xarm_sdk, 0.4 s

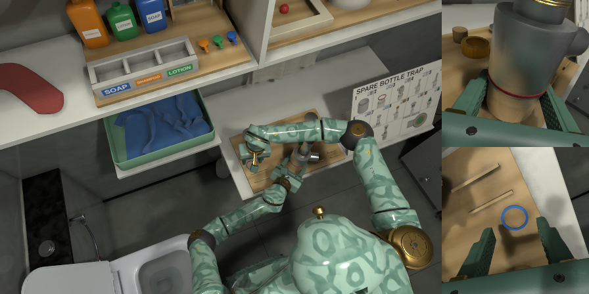R 530 -59 860, 1 0 -100, 24 97 0, 53. L 468 -226 845, 55 -80 -24, -82 -57 0, 61. Base. Camera 163 199 1898, 41 -14 -90, -35 -94 -1
right.set_servo_cartesian([530.0, -58.9, 860.0, 179.8, 0.3, 166.3])
right.set_gripper_position(406)
left.set_servo_cartesian([467.9, -225.7, 845.0, -178.9, -76.1, -56.6])
left.set_gripper_position(470)
base.move(0.0, 0.0, 0.0)

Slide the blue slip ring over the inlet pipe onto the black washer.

right.set_servo_cartesian([530.0, -59.8, 835.5, 180.3, 0.3, 166.2])
left.set_servo_cartesian([467.7, -225.7, 845.4, -178.1, -76.3, -57.5])
left.set_gripper_position(400)
base.move(0.0, 0.2, 0.0)
